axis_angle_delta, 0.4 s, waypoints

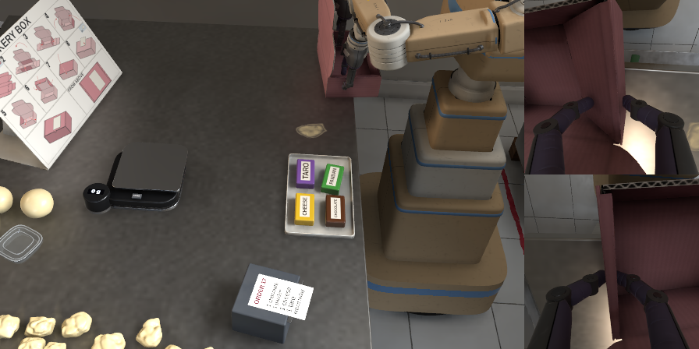R 373 -197 36, 7 10 -99, 1 100 10, 3, tips 0 -12 145, 0 7 145. L 364 18 54, 11 -20 -97, -4 98 -20, 34, tips 0 20 146, 0 -31 146. Base. Camera 538 1418 1114, 3 -69 -72, -100 -5 2

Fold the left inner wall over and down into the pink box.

right position: 0.0 0.4 0.0; rotation: 1.00 0.01 0.02 0.6; gripper: 0.0; thumb: 0.0 2.7 -1.5; index: 0.0 -3.2 -2.2
left position: 0.5 0.0 -2.6; rotation: 0.98 0.16 0.15 9.6; gripper: 1.7; thumb: 0.0 -1.1 -0.3; index: 0.0 0.9 -0.2
base: 0.0 0.0 0.0
